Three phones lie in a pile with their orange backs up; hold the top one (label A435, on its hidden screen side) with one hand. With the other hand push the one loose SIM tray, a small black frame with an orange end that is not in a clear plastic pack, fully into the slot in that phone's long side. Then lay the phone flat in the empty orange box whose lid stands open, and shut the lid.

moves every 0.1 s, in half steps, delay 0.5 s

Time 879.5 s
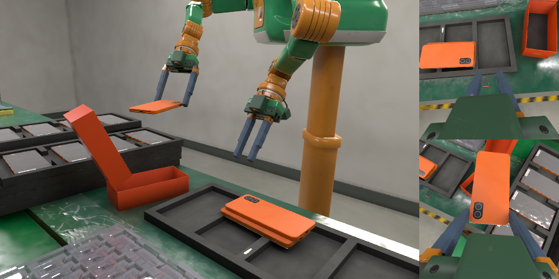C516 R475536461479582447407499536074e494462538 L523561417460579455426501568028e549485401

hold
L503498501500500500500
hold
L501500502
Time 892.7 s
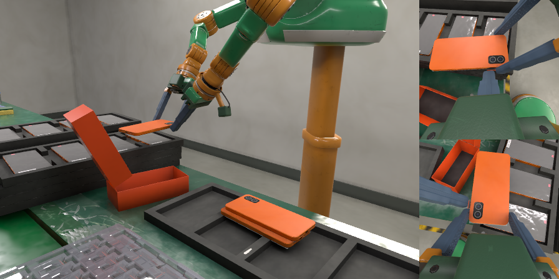C516 R470552471465582454419499559074e498477543 L477553460446576536555500584000e529477403

L529496486502502503528
L536494478
L534492479
L530494494
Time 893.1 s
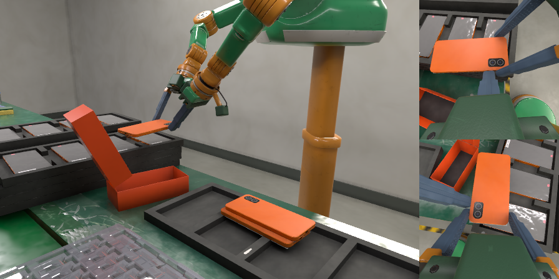C516 R470552471465582454419499559074e498477543 L476553460446576536555500583000e528477403

hold
L504500502499500498500
hold
hold
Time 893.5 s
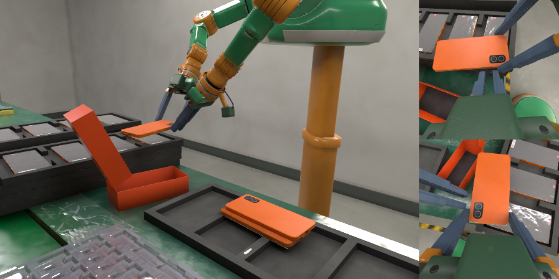C516 R473552470469582451417502556074e498477543 L480552456444575536555501584023e534476400

hold
L496506505500500500472e484500506
L488512508
L492510506
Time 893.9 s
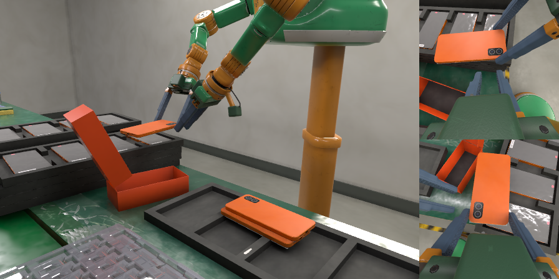C516 R472552470467582453418500557074e498477542 L483551455445575536555500583028e536475399

L498504504
L496500508
L491498511
L489498512
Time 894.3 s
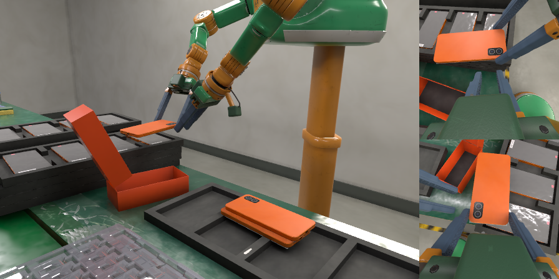C516 R472552470467582453418500557074e498477543 L483552456445575536555500583020e535475399

L489498512
L488500511
L488500511
L487498513
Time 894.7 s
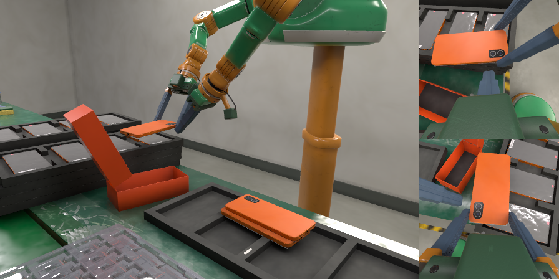C516 R472552470467582453418500557074e498477543 L481553457445575536555500583000e533476401

L487496513
L491496511
hold
L494496509
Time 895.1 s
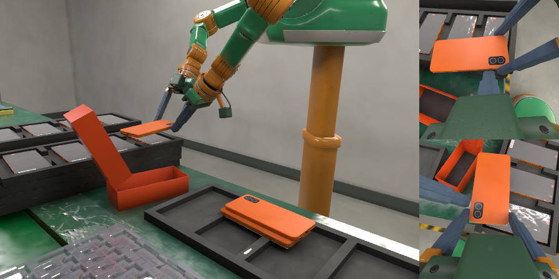C516 R472552470467582453418500557074e498477543 L478553459445575536555500583000e530476402

hold
L497496507
L509498496
L521496488502502503500
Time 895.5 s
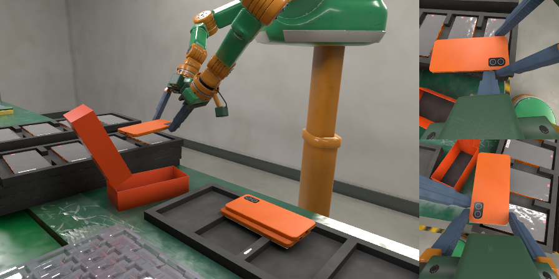C516 R470552471465582454419499559074e498477543 L476553460446576536555500583000e528476404

L523486487501506502500
L519478492498510501500
L511484498e513492491
Le519512497
Le522518497
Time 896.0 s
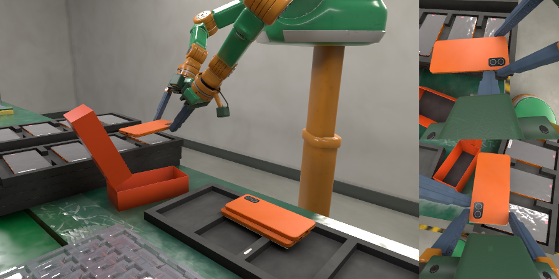C516 R471552470467582453418500558074e498477543 L477553459446576536555500583000e529476403

Le522520500
Le523522502
Le524520501
L503500501e522522504
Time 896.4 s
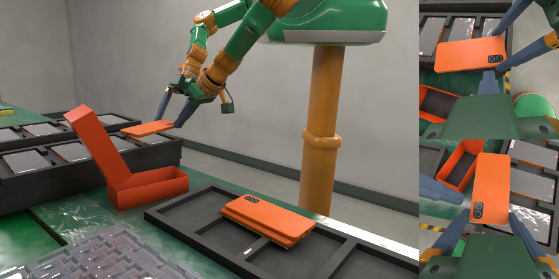C516 R472552470467582452418500557074e498477543 L480550457447575539559501581000e533474400

Le523524506
L501498502e524524508
L500498500e524526510
L500500500498500501540e525528512
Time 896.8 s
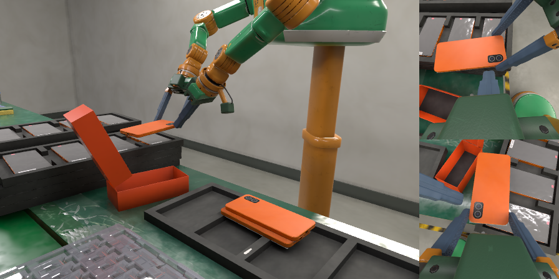C516 R472552470467582452418500557074e498477543 L480550458447575539559500580000e538478400

L507490496497508499540e517508501
L513472491497522499540e501470483
R506498501498498501500 L516472487497532499540e489452476
R511498502498492501500 L512482482496536498532
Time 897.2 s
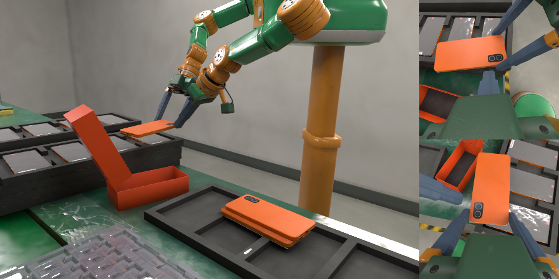C516 R472552470467582452418500557074e498477543 L480550457447575539560500580000e544483401

R521498503500486500500 L508490480496536498500
R529498504500480500500 L508492480496536498500
R537496504498476501500 L508492480496538498500
R539496505497474499500 L509490482496538498500
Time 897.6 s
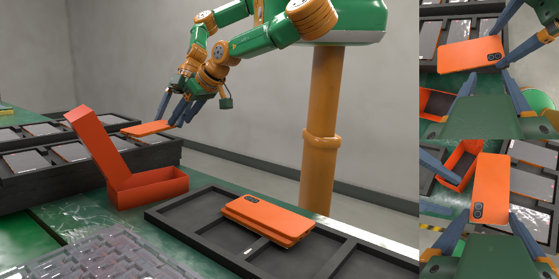C516 R472552470467582452418500557074e498477543 L482546456452576544568501573058e547483400

R541498504497474499500 L511490483496538498500
R541498504498474501500 L510492479494538499500
R539498505500474500500 L510494479494538499500
R538498506499476498500 L510498479496538498500
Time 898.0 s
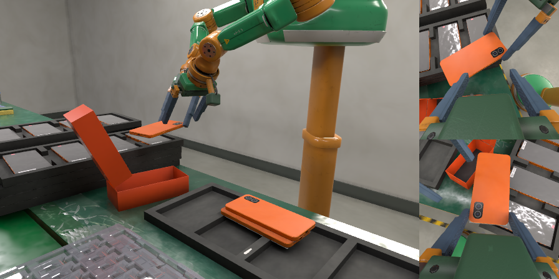C516 R477552470474581448411501546074e497476544 L483544450467578553586501552080e544475397

R532498505497480499500 L509506477496538498500
R524498503498486501500 L509514477496538498500
R514498503500492500500 L508514480494532499500
R507498503500496500500 L507510486494524499500
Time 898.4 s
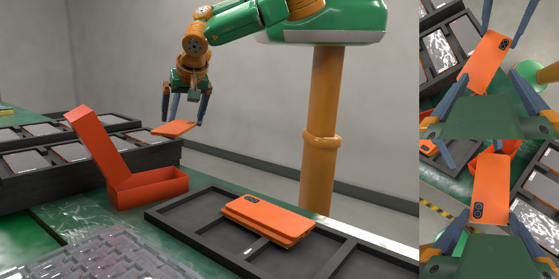C516 R484552471483581444404501529074e497473547 L484542446482579558596501528080e541476398

L507508493496514498500
L504504499497506499500
L503500501
hold
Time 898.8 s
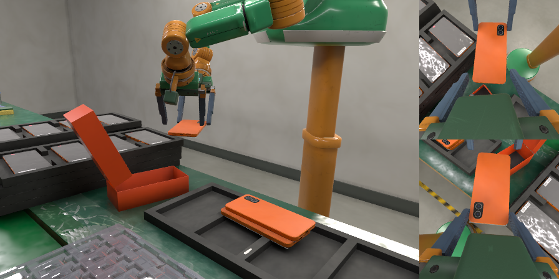C516 R491551472493581441401502514074e496470546 L486544440503581559600500495080e534479401

hold
L502500503
L502502511
L502506518
